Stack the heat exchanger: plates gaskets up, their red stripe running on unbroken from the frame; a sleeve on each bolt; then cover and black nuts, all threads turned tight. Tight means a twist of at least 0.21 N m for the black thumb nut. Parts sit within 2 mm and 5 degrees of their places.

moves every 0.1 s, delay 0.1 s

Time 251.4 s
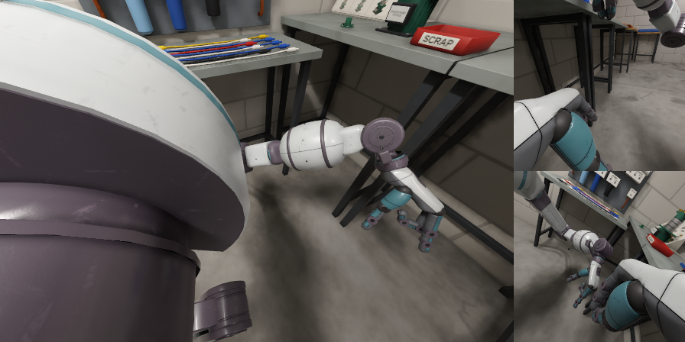C549 R608550256500600500468500595000t522550653i533564655m508563654e595562146 L582612290478587455411501545067t522503654i521384656m508446593e474613363 E580549

L496538533513494510500t500490499i500506499
L496540534514494511500t500490500i500507500
L496541535515493511500t500489500i500510500
L495541535515493510500t500489500i500510500
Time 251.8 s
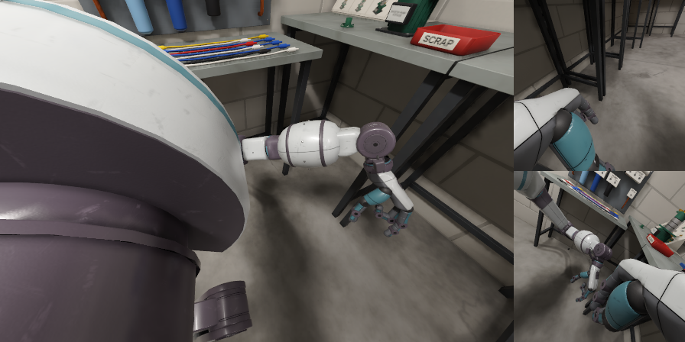C549 R608550256500600500468500595000t522550653i533564655m508563654e595562146 L580627303469590468409481536053t522492653i521392654m508446593e472609367 E580549

L494540535515494510500t500489500i500511500
L493539535515494510500t500490500i500510500
L492538536516493510500t500498500i500504500
L490538537516493509500t501489499i502513499m500500497
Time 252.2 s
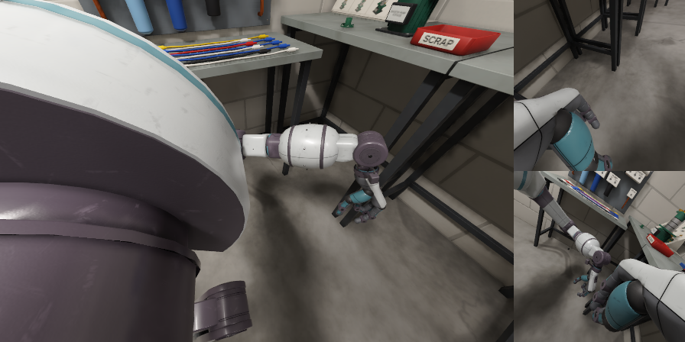C549 R608550256500600500468500595000t522550653i533564655m508563654e595562146 L576647322455588486411458518031t521477653i521406654m508446593e471604371 E580549

L488537537515493509500t500501500i500502500m500499500
L485536537514493509500t500501500
L483534538515493508500t499502501
L482533539515492508500i500499500m500500501
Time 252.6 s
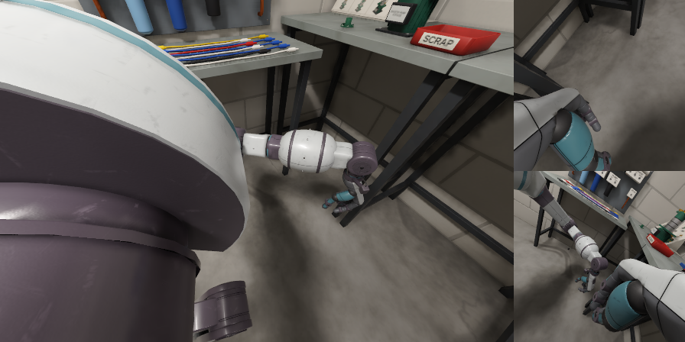C549 R608550256500600500468500595000t522550653i533564655m508563654e595562146 L569662339444583499417444498029t522476653i522409654m508445592e469602372 E580549

L480532539515492508500t500499500
L478531538514493507500
L476529538514493506500
L474527539514493506500
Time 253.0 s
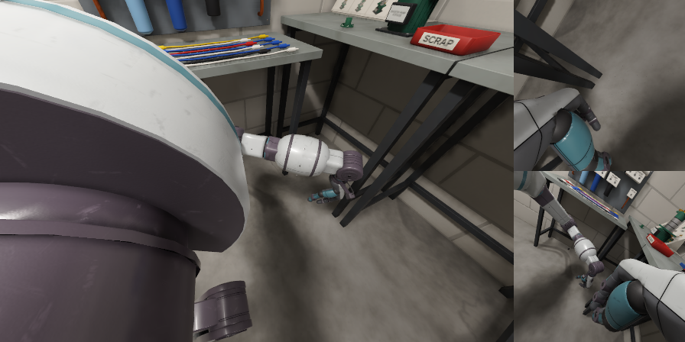C549 R608550256500600500468500595000t522550653i533564655m508563654e595562146 L561674354435576507425438478028t521475653i522409654m508446593e467602373 E580549

L473525540514493506500
L471524539514493506500
L469523538513493505500
L468521539513493504500
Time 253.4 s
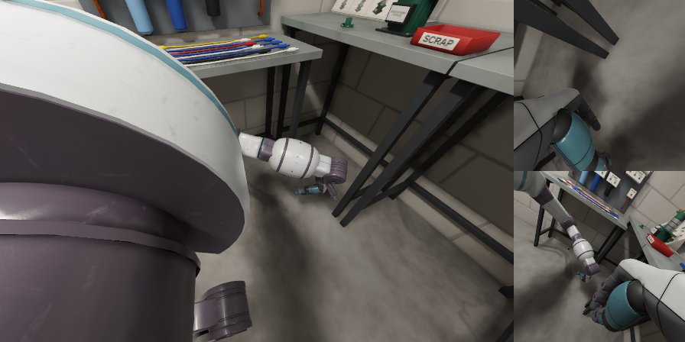C549 R608550256500600501468500595000t522550653i533564655m508563654e595562146 L549685372427567514434438457028t521475653i522409654m508446593e463600374 E580549

L467521539513493504500
L467521538513493504500
L467521538513493504500
L467520539513493504500e495500500
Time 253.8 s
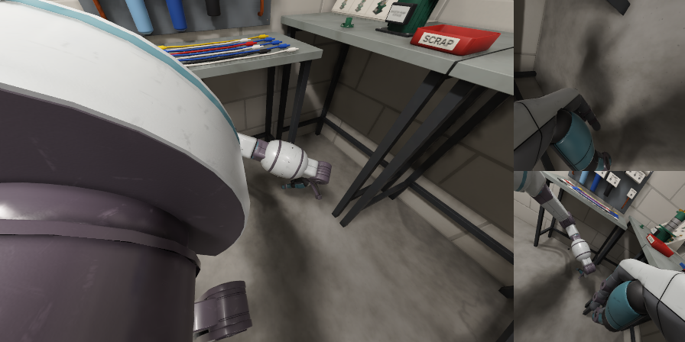C549 R608550256500600501468500595000t522550653i533564655m508563654e595562146 L532695391420558518446445437028t521475653i522409654m508446593e458599374 E580549

L467520539513493504500e497500500
L467521539513494504500
L467521539512494504500
L467521538512493504500
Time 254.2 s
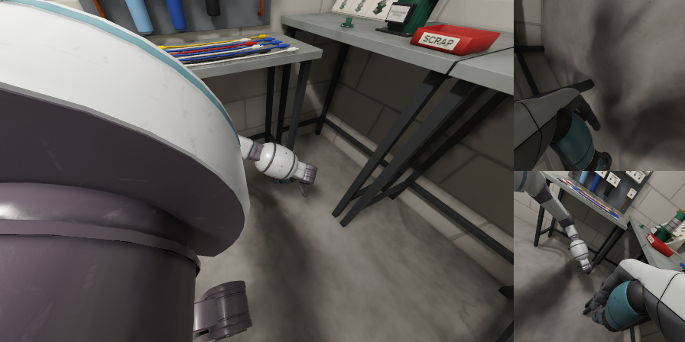C549 R608550256500600501468500595000t522550653i533564655m508563654e595562146 L519702406415550519455453423028t521475653i522409654m508446593e457600374 E580549

L469520537512493504500
L472518534512494504500
L478514526509496503500
L485510517506498502500
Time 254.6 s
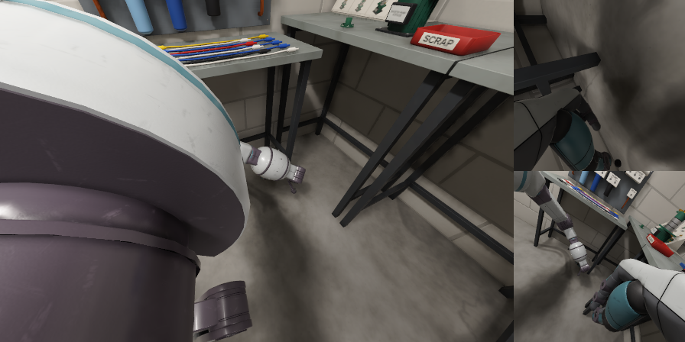C549 R608550256500600501468500595000t522550653i533564655m508563654e595562146 L505709423410541517467465412028t521475653i522409654m508446593e459605371 E580549

L493505508
hold
hold
hold
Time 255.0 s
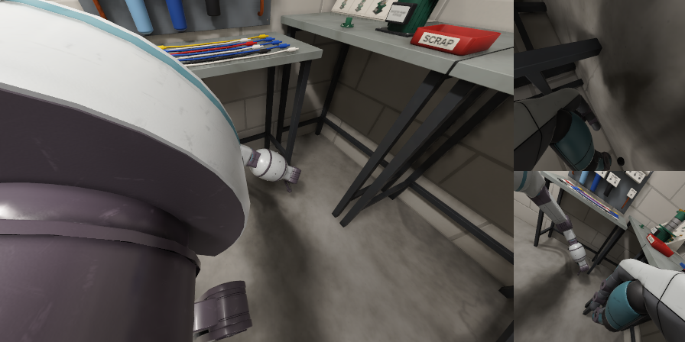C549 R608550256500600500468500595000t522550653i533564655m508563654e595562146 L501712427409538517470470410028t521475653i522409654m508446593e459607369 E580549

hold
L499501501
L493502505501499498500
L485503510502497496500
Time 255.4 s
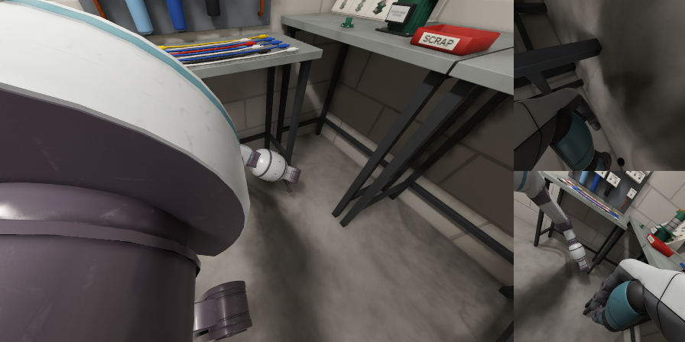C549 R608550256500600500468500595000t522550653i533564655m508563654e595562146 L501712428409539518470470410028t521475653i522409654m508446593e459607369 E580549

L475505517503495495500
L467507522504494493500e484490506
L461508525504494492500
L460507525505494492500
